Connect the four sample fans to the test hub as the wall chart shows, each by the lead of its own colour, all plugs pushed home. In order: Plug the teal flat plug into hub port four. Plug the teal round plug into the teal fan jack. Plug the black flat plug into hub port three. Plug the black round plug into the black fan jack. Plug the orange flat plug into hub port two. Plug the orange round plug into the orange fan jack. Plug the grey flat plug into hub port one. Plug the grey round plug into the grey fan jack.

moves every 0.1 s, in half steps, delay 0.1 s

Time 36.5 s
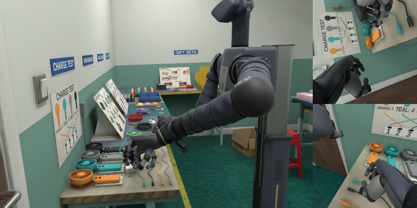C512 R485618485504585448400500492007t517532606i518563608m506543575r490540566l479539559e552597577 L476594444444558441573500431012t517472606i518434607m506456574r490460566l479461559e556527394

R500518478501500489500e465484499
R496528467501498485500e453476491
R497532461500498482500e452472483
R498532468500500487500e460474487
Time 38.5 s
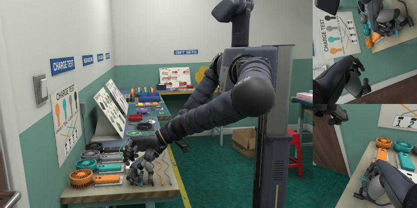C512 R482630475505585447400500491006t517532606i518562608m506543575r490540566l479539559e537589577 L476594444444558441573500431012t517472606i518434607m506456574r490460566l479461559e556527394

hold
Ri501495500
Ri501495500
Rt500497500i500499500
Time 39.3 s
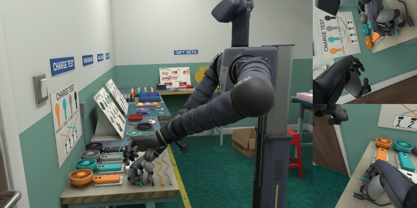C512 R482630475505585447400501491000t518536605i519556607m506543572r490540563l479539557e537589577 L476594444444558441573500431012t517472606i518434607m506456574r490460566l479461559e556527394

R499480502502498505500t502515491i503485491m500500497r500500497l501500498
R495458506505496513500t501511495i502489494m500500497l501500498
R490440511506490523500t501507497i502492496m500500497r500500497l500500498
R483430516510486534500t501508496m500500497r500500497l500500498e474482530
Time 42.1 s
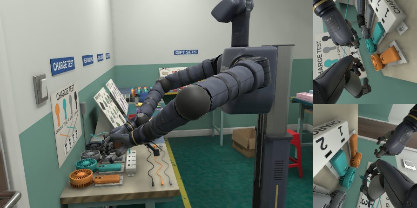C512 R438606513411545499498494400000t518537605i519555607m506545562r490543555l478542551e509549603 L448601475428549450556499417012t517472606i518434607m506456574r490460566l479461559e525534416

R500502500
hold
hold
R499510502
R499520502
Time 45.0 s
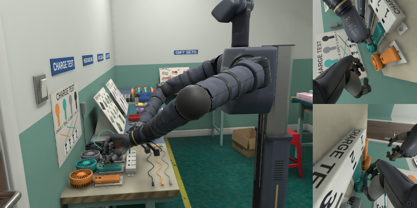C512 R439619512416554500496494400000t517537606i519556608m506545562r490543555l478542551e511555599 L448601475428549451556499417012t517472606i518434607m506456574r490460566l479461559e525534416

R506518501
R506520501
R505518503
R505516503
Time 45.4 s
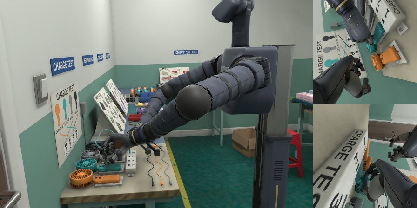C512 R439621512416554500496494400000t517537605i519556608m506545562r490543555l478542551e511556599 L448601475428549451556499417012t517472606i518434607m506456574r490460566l479461559e525534416

hold
hold
R504508502t502510495i502490494
R502502501t500501500i500499500
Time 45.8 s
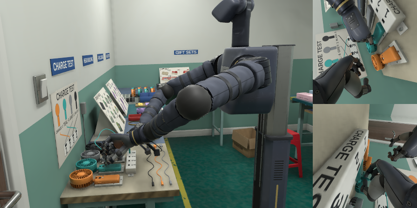C512 R439621512416554500496494400000t517537606i519556608m506545562r490543555l478542551e511556599 L448601475428549450556499417012t517472606i518434607m506456574r490460566l479461559e525535416

R502500501t500498500i500501500
R502498501t500497501i500503500
Rt500496500i499504500
Rt500496501i499504500
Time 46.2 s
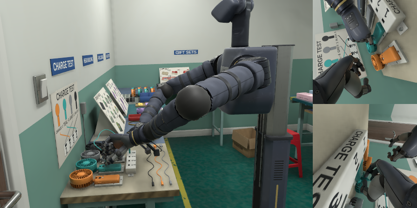C512 R440620512416555500496494400002t517534606i518558608m506545562r490543555l478542551e511555599 L448601475428549451556499417012t517472606i518434607m506456574r490460566l479461559e525535416

Rt500498500i499504500m500499504r500499502l500499501
R500498500t501498500m500499506r500498506l501497503
R504492500r500498504l501497506
R511486501m500500506r500498506l501499504
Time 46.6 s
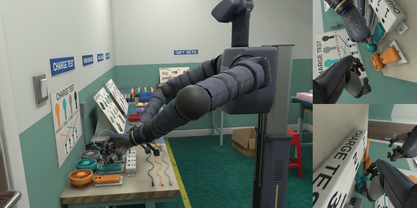C512 R440620512416554500496494400007t517532606i518562608m506544568r490541560l478540554e511555600 L448601475428549451556499417012t517472606i518434607m506456574r490460566l479461559e525534416

R521472503m500500506r500500504l500500502
R528456507m500500502l500500502e489456523 L503500504502500501500
R531438518m500500502r500500502 L506498514508496497500
R533426532500502500500m500500502r500500502 L515498529514492494500
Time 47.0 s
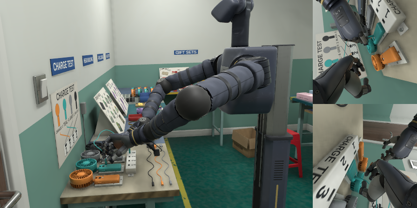C512 R445612513416554500497494400007t518531606i518563608m506544572r490541563l478539557e510550603 L448601475429550451557500418012t517472606i518434607m506456574r490460566l479461559e525535416

R529432554501506498500m500500502l501500502 L525496553523488489500
R526444575501512498500m500500502r500500502 L534494572535482484500e477508529
R521464593501518498500r500499501 L537494583540478482500
R517482606501522498500l500500501e533476574 L539494588541478480500
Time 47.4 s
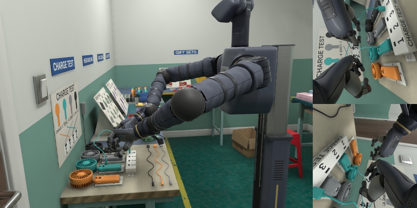C512 R451599527417555505490495401007t518531606i518563608m506543574r490541566l479539559e511538616 L454600488440566456566511426012t517472606i518434607m506456574r490460566l479461559e522536420

R516492613501522498500e538480572 L542494587541478480500
R516492613503524499500 L543494586543476481500
R516494613504524497500 L542496583543476481500
R514492612502524496500 L541494585543478481500e485530544
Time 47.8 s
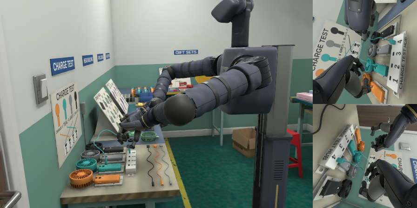C512 R455596555420556522471496404007t518531606i518563608m506543574r490540566l478539559e522533636 L465600510460588474582522447012t517472606i518434607m506456574r490460566l479461559e516544431

R515494614502524496500 L540496586543478481500e486530547
R515494614503524499500 L541496585543478481500e490536548
R516494613503524499500 L542498583541478480500
R514494612504524497500e561484548 L542498583541478480500
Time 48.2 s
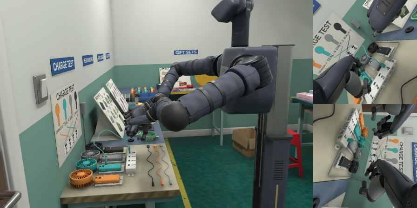C512 R459595578425557535456497410007t518531606i518563608m506543574r490540566l478539559e532530647 L474599528475597496592523467012t517472606i518434607m506456574r490460566l479461559e514550439

R514494607502524496500e561482543 L544500584543478481500
R512494597501522498500e558484537 L542500583543478481500
R510496574503516499500 L537506578540478482500
R505496549503510499500 L531518573537480483500
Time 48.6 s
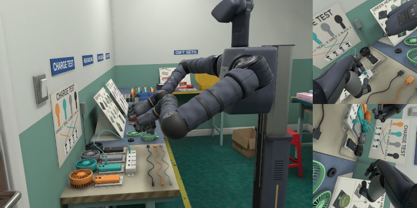C512 R462594601433558547442499419007t518531606i518563608m506543574r490540566l478539559e546527656 L484599547488596524598515489012t517472606i518434607m506456574r490460566l479461559e515561450

R502498523 L518536562534482485500
R499500506500502500500 L508552551528486489500e527544531
L501560543522488491500e525538526
R501500498 L498560537520490492500e526536524
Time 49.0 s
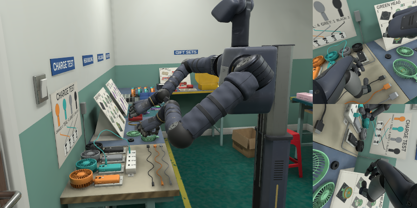C512 R463594606435558550439500421007t518531606i518563608m506543574r490540566l478539559e550527658 L488610563494588547600504506012t517472606i518434607m506456574r490460566l479461559e522574461

L498550526514494494500
L499532515508496497500
L501514507
L501504503503498499500
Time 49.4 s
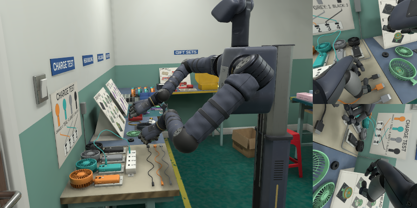C512 R463594606435558550439500421007t518531606i518563608m506543574r490540566l478539559e550527658 L487617567495585553600500509012t517472606i518434607m506456574r490460566l479461559e525579464

L500500500
L498500499500500500500
L500500500
L497508510500502496500
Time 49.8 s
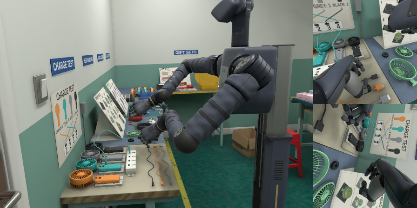C512 R463594606435558550439500421007t518531606i518563608m506543574r490540566l478539559e550527658 L487617567495584553600500510012t517472606i518434607m506456574r490460566l479461559e526579464

L495518520500502491500
L490530531502502487500
L488538539501504485500
L491536531502504487500e495496533
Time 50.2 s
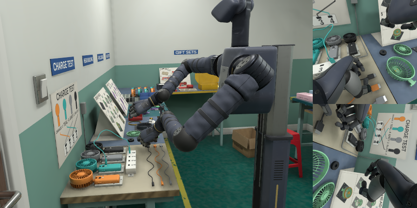C512 R463594606435558550439500421007t518531606i518563608m506543574r490540566l478539559e550527658 L486624574504584554599490508012t517472606i518434607m506456574r490460566l479461559e525579470

L496530518502502492500
L496522507
L497514501
L496508498500500504500
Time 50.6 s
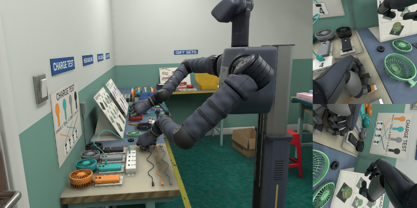C512 R463594606435558550439500421007t518531606i518563608m506543574r490540566l478539559e550527658 L485629576508584554599486506012t517472606i518434607m506456574r490460566l479461559e525579473

L492504498498500508500
L487504498498500513500
L485504499499500515500
L489506499500500513500
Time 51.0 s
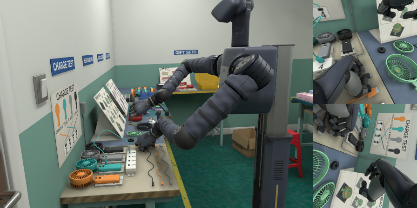C512 R463594606435558550439500421007t518531606i518563608m506543574r490540566l478539559e550527658 L482629576501584554600495506012t518472606i518434607m506456574r490460566l479461559e526580473

L494508499499500511500t500499500
L496510498
L500508500
Lt498501501
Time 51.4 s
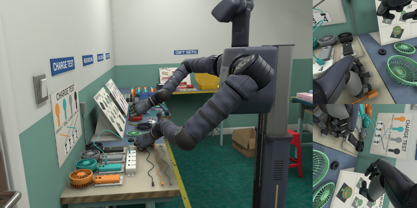C512 R463594606435558550439500421007t518531606i518563608m506543574r490540566l478539559e550527658 L481630576497584553600499506009t519470606i518434607m506456574r490460566l479461559e527580474

Lt497502501
hold
Lt498501501
L502504501499500502500t499496501i500504501
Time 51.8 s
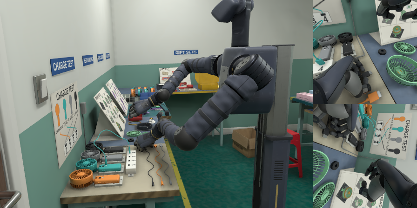C512 R463594606435558550439500421007t518531606i518563608m506543574r490540566l478539559e550527658 L481630576497584553600500506010t518470606i518434607m506456574r490460566l479461559e527581474

hold
Lt500496500i500505500
Li501505500
Lt500499500i500501500
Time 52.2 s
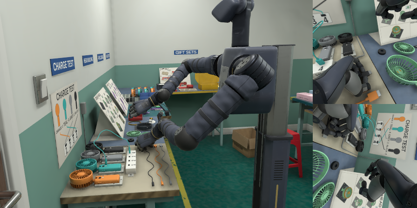C512 R463593606435558550439500421007t518531606i518563608m506543574r490540566l478539559e550527658 L481630576496585553600501506005t518467606i518438608m506456574r490460566l479461559e527581474

Lt500495497i501508496m500500499r500500499l500499499
Lt501487492i502514491m500500497r500500497l500500498
Lt502481489i504519488l501500497
L501500498t502482490m500500497r500500497l501500497
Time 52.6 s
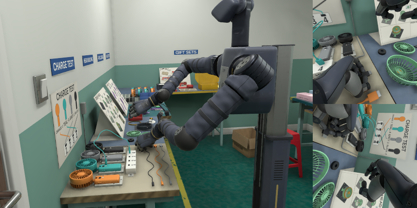C512 R463594606435558550439500421007t518531606i518563608m506543574r490540566l478539559e550527658 L481630576496585553600501506004t518467605i518440607m506456572r490460563l479461557e527581474

R498500499 L500492496499500502500t502480489i504520488m500500497r500500497
R500500500 L498470495496502507500m500500497l500500498e487488491
L497444492491506518500t501484491i503516490m500500497r500500497l500500498e478478487
L496430485486512529500t501488494i502512493m500500497l500500498e475474479
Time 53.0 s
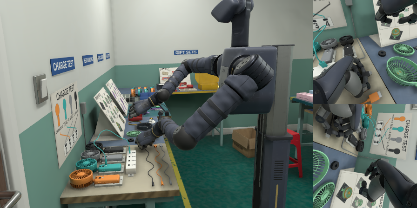C512 R463594606435558550439500421007t518531606i518563608m506543574r490540566l478539559e550527658 L480625575493585551600505505003t518467606i519440608m506456569r490460561l479461555e526580473

L494428475482516538500t501490495i501510494m500500497r500499497l500499498e475470470
L493438468479520543500t501488494i502512493m500500497r500499497l500499498
L492452463476520544500t502486492i502514491m500500497
R500500496 L488462461475520546500t502484491i503516490m500499498r500499498l500499499
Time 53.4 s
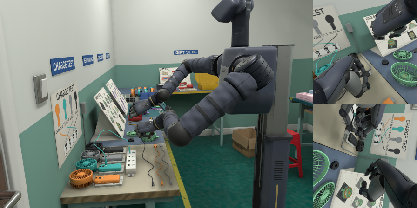C512 R463594606435558550439500421007t518531606i518563608m506543574r490540566l478539559e550527659 L478610568470587539592537487003t518467606i519440608m506456564r490459557l479460552e520572464

R501502489500498500500 L489464459477520547500t502482489i503518488m500499498l500499499e485470457
R502504477501496503500 L489466459478520545500t501484491i503516490r499499499e486468455
R503506466503492504500 L489466459478520545500t500488494i502512493m500499499r499499499l500499499e489470454
R504506460503490504500 L489470459475520541500t500491496i501509495e491468455
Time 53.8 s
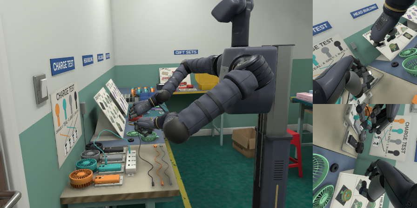C512 R463594601433556548442500419007t518531606i518563608m506543574r490540566l478539559e547528657 L475602558446578531570562465004t518467606i519440608m506455563r490458556l478459551e517566455

R505508458501492503500 L488476461473520538500t501489494i501512493r500498499e489462459
R504508455501492503500 L487484463466520532500t501491495i502510494e486454464
R506508456501490503500 L487494463459518525500r500499500e484448470
R507508454503490504500 L486498464455518520500i502509495e482444478
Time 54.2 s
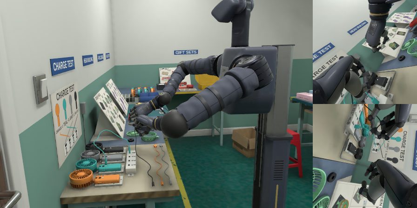C512 R464596591428554544448499415007t518531606i518563608m506543574r490540566l478539559e542530654 L471598549431569521547565440004t518467606i518440608m506455562r490457555l478458551e514556447

R506508456503490504500 L488502465451518518500e480438481
R504508455501490503500 L488504465452518517500e481438489
R504508455501490503500 L488502465452516517500
R504508455503490504500 L488502465452516517500
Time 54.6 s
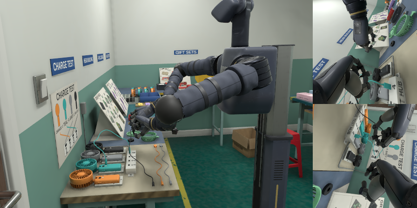C512 R465598581424552539454499411007t518531606i518563608m506543574r490540566l478539559e537533650 L468598541423564506529543414004t518467606i518440608m506455562r490457555l478458551e510543443

R505508458503490504500 L486504464452518517500e487438500
R505508458501490503500 L488506465452518517500e487436505
R504508460501492503500 L489508468455516516500t501490495i502510494e488444510
R503506466501494503500 L491514473463512511500t500491496e495472506
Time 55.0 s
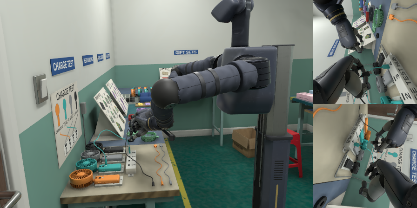C512 R465599573420550535460500408007t518531606i518563608m506543574r490540566l478539559e533535647 L466599534416555497514515402004t518467606i518440608m506455562r490457555l478458551e508533444

R502504477501494503500 L493522483476508508500t500490495e501504498
R502502487 L496524489487504505500t500491496i501509495e504520497
L500520496
L502514501
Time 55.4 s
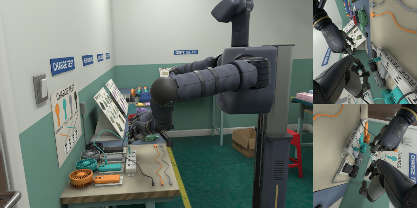C512 R466600568419548532463500407007t518531606i518563608m506543574r490540566l478539559e530537644 L464604530413549493508500400004t518467606i519440608m506455562r490457555l478458551e508532444

L501506503500500500500
R500500500
hold
hold
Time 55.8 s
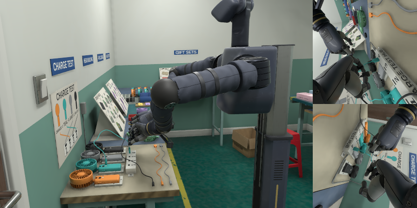C512 R466600568419548532463500407007t518531606i518563608m506543574r490540566l478539559e530537644 L464605531413549493508500400004t518467606i519440608m506455562r490457555l478458551e508533444

hold
hold
hold
hold
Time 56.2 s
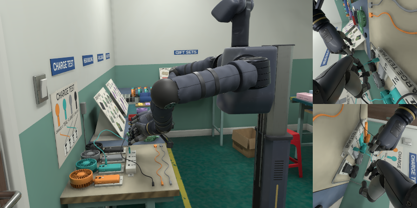C512 R466600568419548532463500407007t518531606i518563608m506543574r490540566l478539559e530537644 L464604531413549493508500400004t518467606i519440608m506455562r490457555l478458551e508533444

L498510499494498499500
L498522499488494497500
L499528502482492496500
L499534502480492495500e490508538
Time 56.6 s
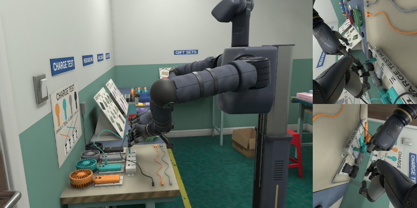C512 R466600568419548532463500407007t518531606i518563608m506543574r490540566l478539559e530537644 L464609530414550485512491401004t518467606i519440608m506455562r490457555l478458551e506533449

L499532502487494496500t502490495i502511494e497520519
L502528501t501491496i501510495e504530506
L501520498498498499500e504522502
L501516498
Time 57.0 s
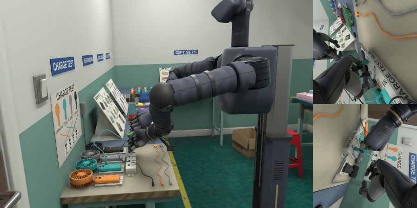C512 R466600568419548532463500407007t518531606i518563608m506543574r490540566l478539559e530537644 L464615530416550479515485402004t518467606i518440608m506455562r490457555l478458551e506538452

L500512500
L499510502t501490495i502510494
L499510502t501487493i503512492
L501512503503500499500t501485492i503514491
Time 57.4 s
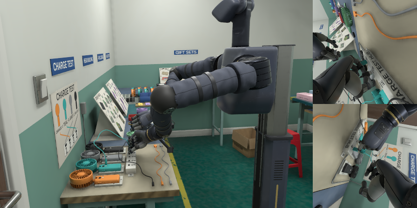C512 R466600568419548532463500407007t518531606i518563608m506543574r490540566l478539559e530537644 L464616530416550480515486402005t519467607i518441608m506455562r490457555l478458551e506539452

L501512503509500500500t501483491i503515490
L500516500513500502500t502481489i503517488
L496508498516500503500t503479488i503519487
L500508496516500503500
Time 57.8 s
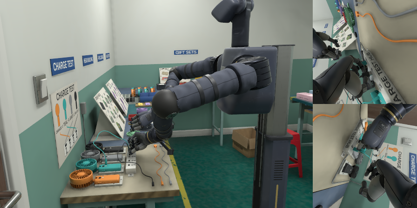C512 R466600568419548532463500407007t518531606i518563608m506543574r490540566l478539559e530537644 L464617530415551485515495401004t517467606i518441608m506455562r490457555l478458551e509544448

L500506496510500503500
L499506497
L500508500
R500500500 L501510498
